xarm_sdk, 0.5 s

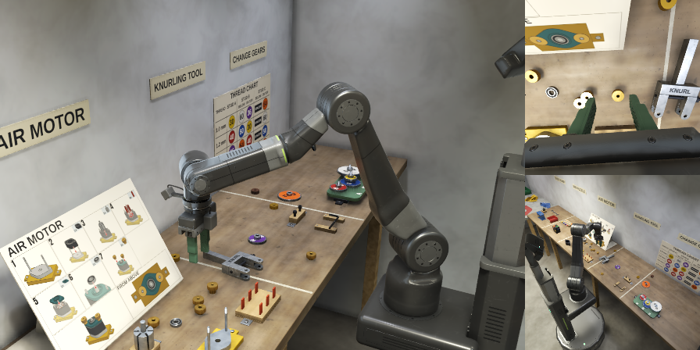R 536 298 114, -1 0 -100, 7 -100 0, 48. Base. Camera -173 1366 836, 42 -83 -37, -89 -45 1
arm.set_servo_cartesian([535.6, 298.0, 114.3, 179.8, 0.4, 3.9])
arm.set_gripper_position(372)
base.move(0.0, 0.0, 0.0)

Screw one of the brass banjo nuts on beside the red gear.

arm.set_servo_cartesian([549.9, 419.3, 104.5, 179.8, 0.0, 2.5])
base.move(0.0, -0.1, 0.0)
